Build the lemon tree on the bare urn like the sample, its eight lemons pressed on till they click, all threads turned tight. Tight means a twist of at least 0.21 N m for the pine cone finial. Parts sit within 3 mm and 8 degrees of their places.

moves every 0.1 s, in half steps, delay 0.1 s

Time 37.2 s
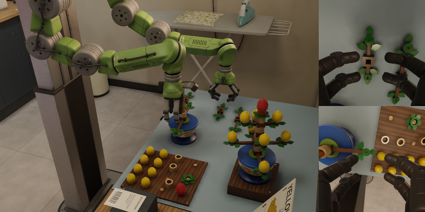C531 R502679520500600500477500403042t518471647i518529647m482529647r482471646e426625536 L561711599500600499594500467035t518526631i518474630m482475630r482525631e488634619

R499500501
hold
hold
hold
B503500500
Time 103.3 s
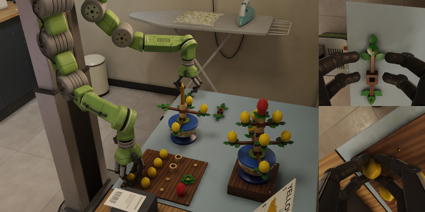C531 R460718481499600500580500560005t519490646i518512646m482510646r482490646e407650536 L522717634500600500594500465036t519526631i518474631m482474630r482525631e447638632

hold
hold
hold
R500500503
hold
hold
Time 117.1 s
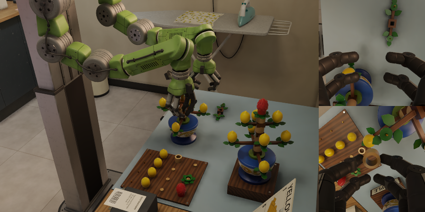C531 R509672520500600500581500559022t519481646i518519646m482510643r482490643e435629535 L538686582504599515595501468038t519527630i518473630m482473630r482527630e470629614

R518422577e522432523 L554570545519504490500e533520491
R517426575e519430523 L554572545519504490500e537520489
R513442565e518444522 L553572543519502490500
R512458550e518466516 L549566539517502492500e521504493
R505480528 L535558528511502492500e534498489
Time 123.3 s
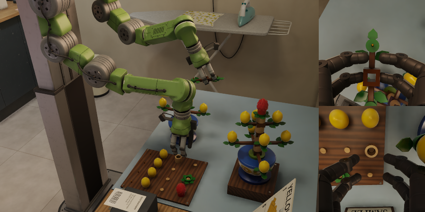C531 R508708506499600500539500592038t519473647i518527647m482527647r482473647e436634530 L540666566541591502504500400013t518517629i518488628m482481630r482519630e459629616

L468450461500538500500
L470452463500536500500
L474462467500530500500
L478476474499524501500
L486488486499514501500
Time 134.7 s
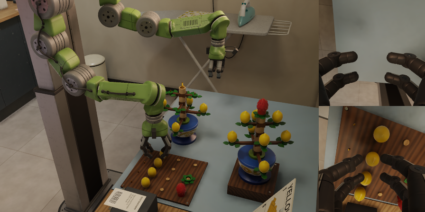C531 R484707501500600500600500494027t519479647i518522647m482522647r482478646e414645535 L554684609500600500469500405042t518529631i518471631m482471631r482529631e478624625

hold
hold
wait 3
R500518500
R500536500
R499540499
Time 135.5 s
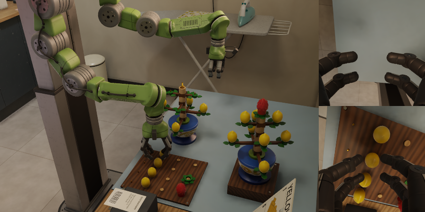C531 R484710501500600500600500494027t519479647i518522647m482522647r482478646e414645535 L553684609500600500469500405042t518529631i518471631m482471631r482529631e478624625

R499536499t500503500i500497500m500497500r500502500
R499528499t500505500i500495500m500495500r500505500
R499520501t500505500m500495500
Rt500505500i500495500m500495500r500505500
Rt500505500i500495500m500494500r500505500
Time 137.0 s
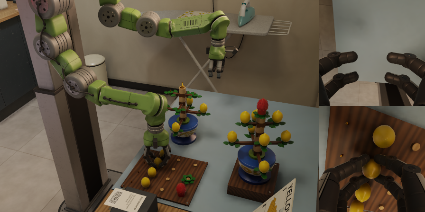C531 R484718501500600500600500494005t519490646i518511646m482511646r482488646e415647535 L554684609500600500469500405042t518529631i518471631m482471631r482529631e478624625

R497496500
R497486500m500495498r500504498
R497472503
R497456511
R495444524
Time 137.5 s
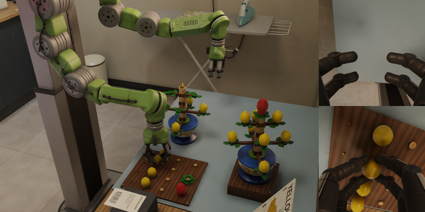C531 R484714501500600500600500494006t518489646i518511646m482511646r482488646e415646535 L554684609500600500469500405042t518529631i518471631m482471631r482529631e478624625

R494436545
R492434569500502500500t500505499i500494498m500493498r500506498
R489434580t500505498m500492497r500507497
R489432583t500506498i500493497r500508497
R490432582501502501500
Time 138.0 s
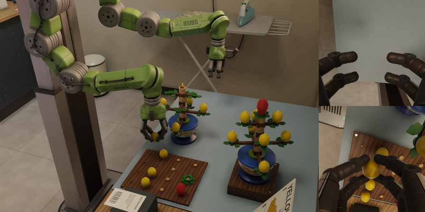C531 R482696517500600499600499493006t519489646i518511646m482511646r482488646e409644539 L553684609500600500469500405042t518529631i518471631m482471631r482529631e478624625

R490434582
R489434580
R489434580501502501500
R490434582
R491434580
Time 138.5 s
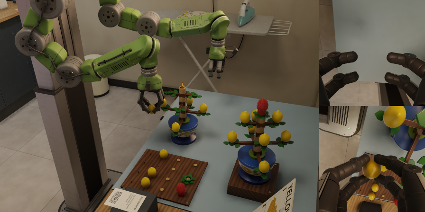C531 R480678539500600499600500491005t519490646i518511645m482511646r482489646e406639541 L554684609500600500469500405042t518529631i518471631m482471631r482529631e478624625

R500434581501502501500
R514438578
R543448570503502500500
R570462555
R588478537500502500500
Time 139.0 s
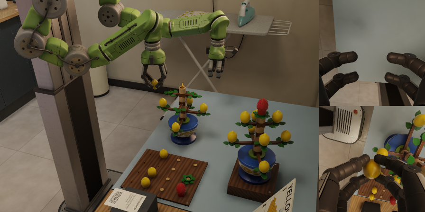C531 R486662559500600499599500490005t519490646i518511645m482511646r482489646e414629544 L553684609500600500469500405042t518529631i518471631m482471631r482529631e478624625

R599492522
R602498513501502499500
R596500510
R573510507
R545518504
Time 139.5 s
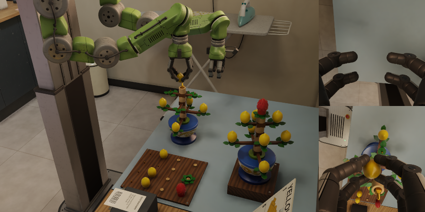C531 R512661565499600499599501488005t519490646i518511645m482511646r482489646e439625549 L554684609500600500469500405042t518529631i518471631m482471631r482529631e478624625

R520514500
hold
Rt500504498i500494498m500494498r500506498
Rt500503499i500496499m500495499r500504499e485460495
hold
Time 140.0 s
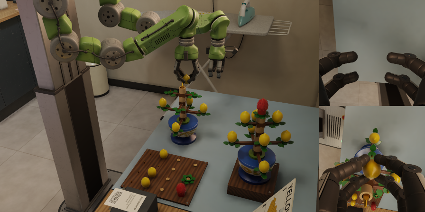C531 R516664565500600500599500488006t519490646i518511646m482511646r482488646e445626550 L553684609500600500469500405042t518529631i518471631m482471631r482529631e477624625

Rm500495498r500505498
R499500496
hold
hold
hold
R494518500
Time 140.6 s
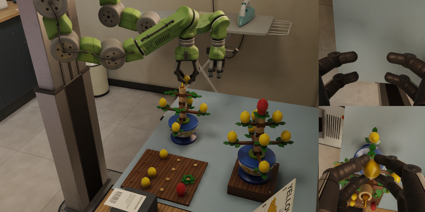C531 R516664565500600500599500488006t519489646i518512646m482511646r482488646e445627550 L554684609500600500469500405042t518529631i518471631m482471631r482529631e478624625

R496536501e494518500
R497536500e493514498
R497526500
R496520499
R497518497
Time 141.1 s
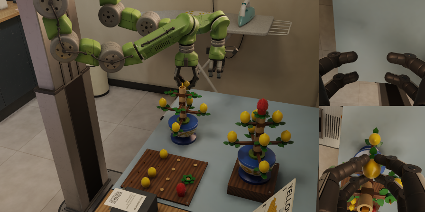C531 R516671565499600500599500488006t519489646i518512646m482511646r482488646e444630550 L554684609500600500469500405042t518529631i518471631m482471631r482529631e478624625

R496518499
R497518500
R497518500
R499518499
R496514499t499504498i500494498r500505498
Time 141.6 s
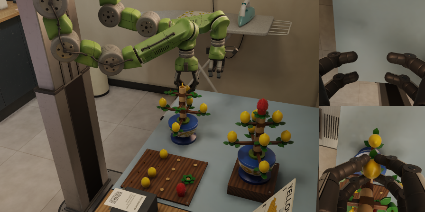C531 R516676565500600500599500488006t519489646i518512646m482511646r482489645e443633550 L553684609500600500469500405042t518529631i518471631m482471631r482529631e478624625

Rt499505498i500493497m500494498r500506498
R496498499t499505498i500491497m500493498r500506498
R497488497
R496480499
R496476499t500504498i500494497m500495498r500505498
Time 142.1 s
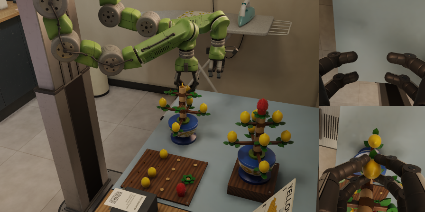C531 R516676565500600500599500488005t519490646i518511646m482510646r482489645e443633550 L554684609500600500469500405042t518529631i518471631m482471631r482529631e478624625

R496482499t500503499i500496499m500497499r500504499
hold
Ri500496498
Rt499504498r500505498
hold
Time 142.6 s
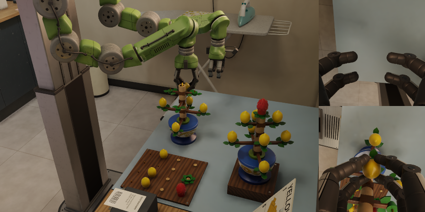C531 R516673565500600500599500488006t519489646i518511646m482511646r482489646e443631550 L554684609500600500469500405042t518529631i518471631m482471631r482529631e478624625

R499504499
R499508499t500503499i500496499m500497499r500503498
R499506499t500501500i500499500m500499500r500501500
Rt500499500i500501500m500501500r500499500
Rt500499500i500501500m500501500r500499500
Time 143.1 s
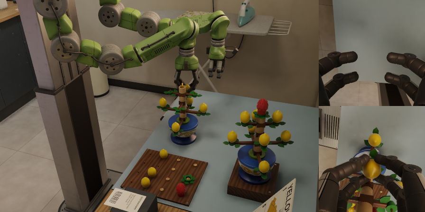C531 R516675565500600500599500488006t519489646i518512646m482511646r482488646e443632550 L554684609500600500469500405042t518529631i518471631m482471631r482529631e478624625

Rt500498500i500502500m500502500r500498500
Rt500497500i500503500m500503500r500497500
R497498500t500493500i500507500m500508500r500494500
Rt499488500i500510500m500513499r500489499
Rt499491501i500508501m500509500r500492500
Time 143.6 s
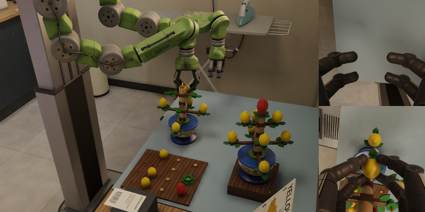C531 R516674565500600500599500488015t519485646i518516646m482515647r482484646e443632550 L554684609500600500469500405042t518529631i518471631m482471631r482529631e478624625

hold
R496494499
R496468499
R490440498t500502500i500499500m500499500r500501500
R465436492t500504499i500495499m500495499r500505499
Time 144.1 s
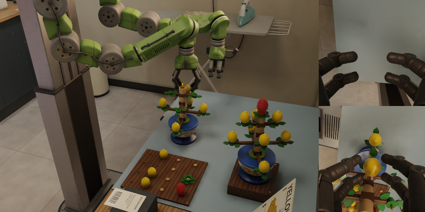C531 R516672565500600500599500488031t518476647i518523647m482523647r482477646e443631550 L554684609500600500469500405042t518529631i518471631m482471631r482529631e478624625

R434448486t500502500i500499500m500499500r500501500
R408468480
R396486475500498500500
R392496471
R396502464
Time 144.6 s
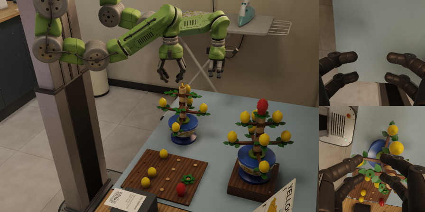C531 R499660561501600500599499489027t518478647i518522646m482522646r482478646e427626546 L554684609500600500469500405042t518529631i518471631m482471631r482529631e478624625

R409516452500498503500
R426530435
R453546420
R476556412500498503500
R490560409
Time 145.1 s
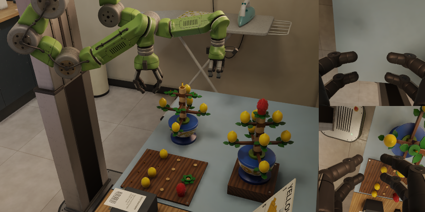C531 R477666546501600501600499490027t518478647i518522646m482522646r482478646e405631541 L553684609500600500469500405042t518529631i518471631m482471631r482529631e478624625

R499560409497498500500
R502560410497498500500
R502558410
R500558411
R500558411
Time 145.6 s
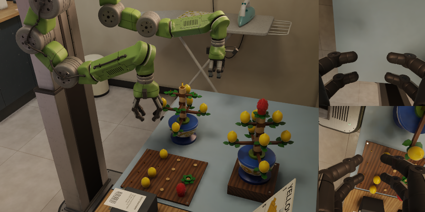C531 R477682522500600501600500492027t518478647i518522647m482522646r482478646e405639541 L554684609500600500469500405042t518529631i518471631m482471631r482529631e478624625

R502558410497498500500
R503558411
R502558412499498499500
R502558418
R501552438
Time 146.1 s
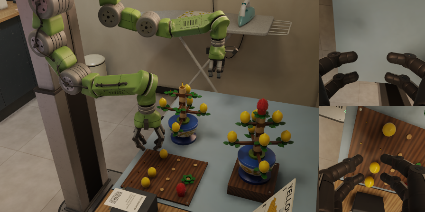C531 R478698498500600501600500493027t518478647i518522647m482522646r482478646e412644536 L554684609500600500469500405042t518529631i518471631m482471631r482529631e478624625

R501542463
R499524484
hold
hold
hold
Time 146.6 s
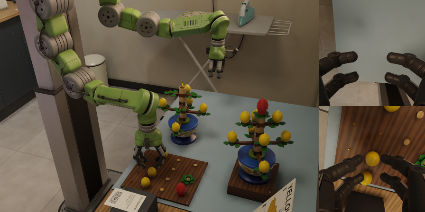C531 R478707488500600500600500493027t518478647i518522647m482522646r482478646e415646532 L553684609500600500469500405042t518529631i518471631m482471631r482529631e478624625

hold
hold
hold
R499498501
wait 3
R500518500500498500500
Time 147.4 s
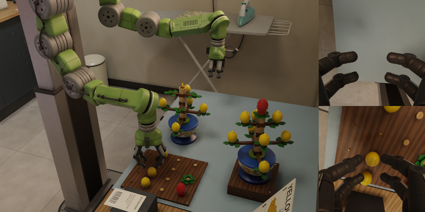C531 R478707488500600500600500493027t518478647i518522647m482522646r482478646e415646533 L553684609500600500469500405042t518529631i518471631m482471631r482529631e478624625

R500536500
R500540500
R500536500t500503500i500497500m500498500r500502500
R499528501t500506500i500495500m500495500r500504500
R499518501
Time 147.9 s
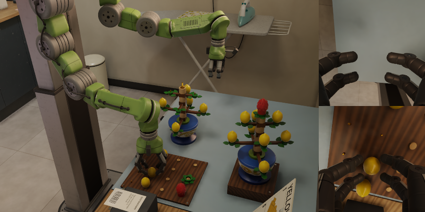C531 R479716488500600500600500494024t518480647i518521647m482521646r482479646e415647532 L554684609500600500469500405042t518529631i518471631m482471631r482529631e478624625

R497508500t500506500i500495500m500495500r500504500
R497502500t500506500i500495500m500495500r500504500
Rt500506500i500495500m500495500r500504500
Ri500495500m500495500r500504500
Rt500500499i500496500m500501500r500504500
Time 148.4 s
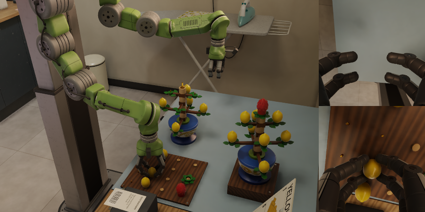C531 R479718488500600500600500494008t518489647i518513647m482514647r482485646e415648532 L553684609500600500469500405042t518529631i518471631m482471631r482529631e478624625

Ri500499500m500501500r500504501
Rt500503499i500498499m500497499r500501500
Rt500507498i500493497m500490497r500505498
Rt500508498i500490496m500489496r500508496
Rt500505498i500492497m500492497r500507497
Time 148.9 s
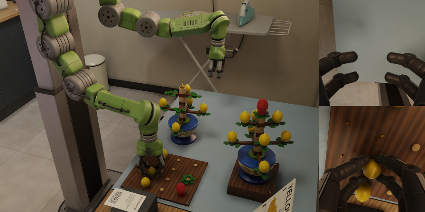C531 R479718488500600500600500494005t518490646i518511646m482513647r482487647e415648532 L553684609500600500469500405042t518529631i518471631m482471631r482529631e478624625

Rt500505498
Rm500494498
R499498501
R499486501
R499472501
R500458506500496500500
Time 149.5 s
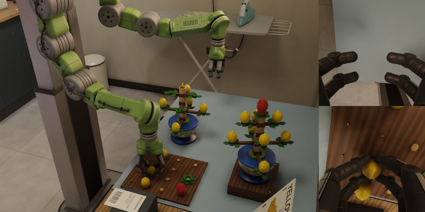C531 R479716488500600500600500494004t519491646i518511646m482513646r482488646e415648532 L554684609500600500469500405042t518529631i518471631m482471631r482529631e478624625

R504446516500490500500
R509442536500480500500
R515444553500470500500t500506497i500492497m500492497r500507497
R517444561501466501500t500507497i500491496m500491496r500508496
R519444563501464501500i500490496m500490496r500509496
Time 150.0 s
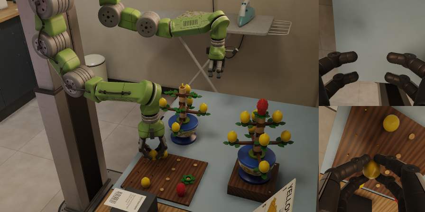C531 R481702497500600500599500512004t519491646i518511646m482512646r482488646e414646534 L553684609500600500469500405042t518529631i518471631m482471631r482529631e478624625

R517446561500464500500
R517446561500464500500m500491497
R517444561501466501500
R516444560501466501500
R517446561503464500500
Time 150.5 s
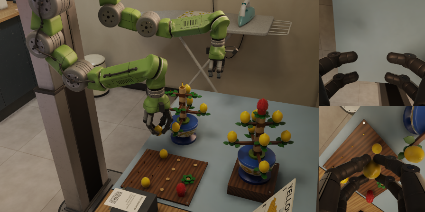C531 R487687514500600499590500544003t519491646i518510646m482512646r482488646e415641537 L553684609500600500469500405042t518529631i518471631m482471631r482529631e478624625

R517446561503464500500
R517444561500466500500
R516444560500466500500
R516446560501466501500
R517446561501464501500
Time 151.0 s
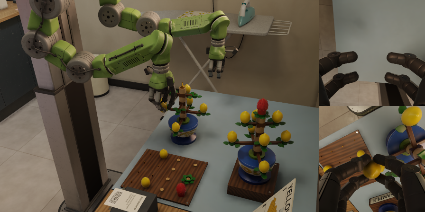C531 R492670532500600500568501573003t519491646i518510646m482512646r482488646e419631540 L554684609500600500469500405042t518529631i518471631m482471631r482529631e478624625

R517444561501464499500
R516444560501466499500
R516444560500466500500t499507497i501491496r501508497
R516448557500466500500
R512468547503472500500e518464510 Le503502500
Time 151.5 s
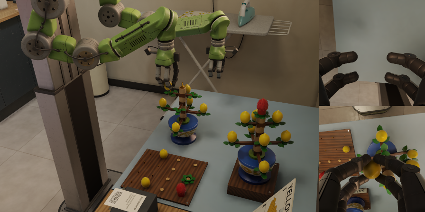C531 R497657547500600499543501590003t519491646i518510646m482512646r482488646e424622542 L554684609500600500469500405042t518529631i518471631m482471631r482529631e478624625

R508488534503480500500
R503498517500490500500
hold
R499498499501500499500
hold
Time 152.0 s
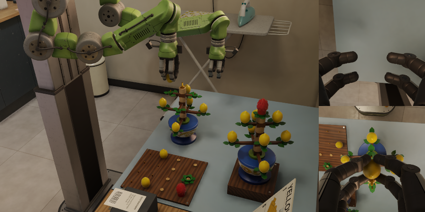C531 R499654553499600500531501595003t519491646i518510646m482512646r482488646e427617544 L554684609500600500469500405042t518529631i518471631m482471631r482529631e478624625

hold
hold
hold
R496518499
R496536499
R496538499
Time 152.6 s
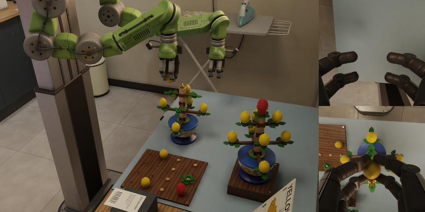C531 R499656553500600500532500595003t519491646i518510646m482512646r482488646e427619544 L554684609500600500469500405042t518529631i518471631m482471631r482529631e478624625

R496528499i501491497m501491497r501507498
R496522499
R497518500i501491496m501491496r501508497
R497518500e499504499 Le503502500
R497518500i501491497m501491497r501508497e497504500
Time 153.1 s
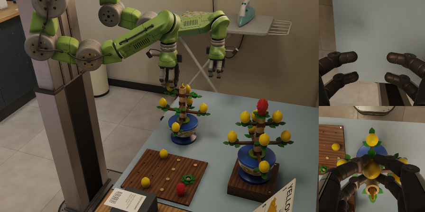C531 R499664553500600500532500595003t519491646i518510646m482512646r482487646e426624544 L554684609500600500469500405042t518529631i518471631m482471631r482529631e478624625

R497518500i501492497m501491497r501508497e499508499
R497518500e500510500 Le501496499
R499516499
R500512497
R499502499
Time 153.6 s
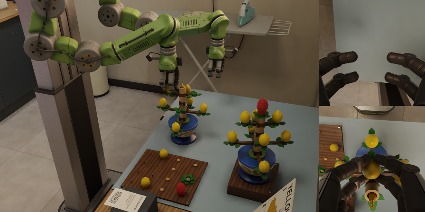C531 R499667553500600500532500595003t519491646i518510646m482511646r482488646e425625544 L553683609500600500469500405042t518529631i518471631m482471631r482529631e478624625

R499492499 L501500499
R499486499
R499480499
R497484500
hold
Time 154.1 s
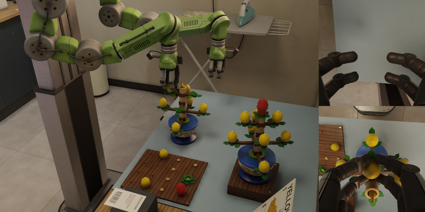C531 R499665553499600500532500595003t519492646i518510646m482511646r482488646e425624544 L554684609500600500469500405042t518529631i518471631m482471631r482529631e478624625

hold
hold
R499504499
R497510500t500504498i500493497m500493497r500506497
Rt500501499i500498499m500498499r500502499
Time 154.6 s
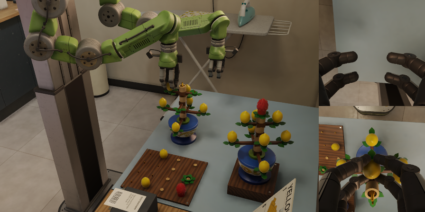C531 R499664553500600500532500595003t519492646i518510646m482511646r482488646e426623544 L554684609500600500469500405042t518529631i518471631m482471631r482529631e478624625

Rt500499500i500501500m500501500r500499500
Rt500499500i500501500m500502500r500499500
R497500500t500498500i500502500m500502500r500498500
Rt500498500i500503500m500502500r500498500
Rt499493500i500506500m500505500r500494500
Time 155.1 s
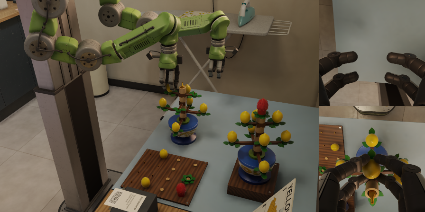C531 R499665553500600500532500595006t519490646i518512646m482514647r482486646e425624544 L554684609500600500469500405042t518529631i518471631m482471631r482529631e478624625

Rt499486500i500511500m500510500r500488500
Ri500509500m500508500r500490500
Rt500494500r500496500
R497494500
R499470499
